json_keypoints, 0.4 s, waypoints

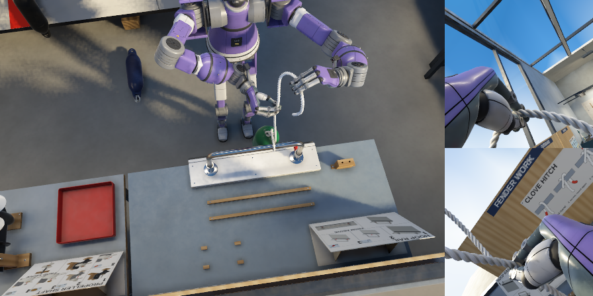R 504 94 490, 41 91 -7, 91 -41 -4, 0, tips 16 40 124, 21 50 125, 4 48 124, -13 48 122. L 545 114 720, 15 -92 -36, -14 34 -93, 0, tips 14 -47 124, 22 -50 125, 4 -44 124, -12 -47 122. Base. Camera 1114 -164 1689, -37 2 -93, 13 99 -3
{"right": {"points": [455.2, -15.3, 498.3, 494.9, 98.2, 490.9, 513.1, 90.0, 490.0], "thumb": [15.5, 39.9, 123.6], "index": [21.3, 50.0, 125.4], "middle": [4.3, 48.3, 124.1], "ring": [-12.6, 48.1, 122.4]}, "left": {"points": [527.0, 225.0, 762.4, 543.3, 117.7, 710.2, 546.0, 110.9, 728.8], "thumb": [13.9, -46.8, 123.6], "index": [21.9, -49.7, 125.5], "middle": [3.8, -44.2, 123.8], "ring": [-12.2, -47.0, 122.0]}, "base": [0.0, 0.0, 0.000]}

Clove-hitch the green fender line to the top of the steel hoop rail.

{"right": {"points": [417.0, -139.2, 428.3, 445.7, -22.3, 424.7, 463.9, -28.7, 419.6], "thumb": [21.5, 81.5, 97.8], "index": [18.3, 23.8, 110.4], "middle": [5.2, 37.8, 117.1], "ring": [-12.8, 46.9, 122.0]}, "left": {"points": [565.2, 146.8, 633.8, 582.6, 48.7, 566.1, 586.2, 39.5, 583.5], "thumb": [21.5, -87.9, 97.0], "index": [17.1, -21.3, 109.7], "middle": [6.0, -33.8, 117.1], "ring": [-12.2, -46.8, 121.9]}, "base": [0.2, -0.2, 0.000]}
